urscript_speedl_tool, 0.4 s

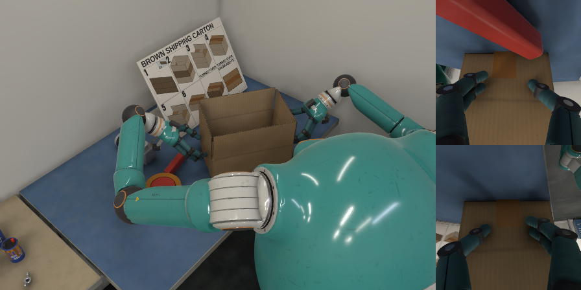R 234 898 1011, -74 62 -25, 33 0 -95, 62, tips 0 -39 145, 12 37 146, -12 44 146. L -62 891 938, 77 62 14, -16 -2 99, 70, tips 0 42 145, 12 -42 147, -12 -47 147. Base. Camera 1786, 0 69 73, 100 0 0

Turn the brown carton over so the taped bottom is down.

speedl(in_tool([0.005, 0.003, -0.050, -0.02, 0.12, 0.00]), a=5) # right
rq_move(95) # right
set_thumb([0.000, -0.044, 0.006]) # right
set_index([0.000, 0.041, 0.004]) # right
set_middle([0.000, 0.031, 0.003]) # right
speedl(in_tool([0.003, -0.003, -0.051, 0.01, 0.13, 0.02]), a=5) # left
rq_move(179) # left
set_thumb([0.000, -0.045, -0.010]) # left
set_index([0.000, 0.037, -0.005]) # left
set_middle([0.000, 0.032, -0.003]) # left
set_base([0.000, 0.000, 0.000])
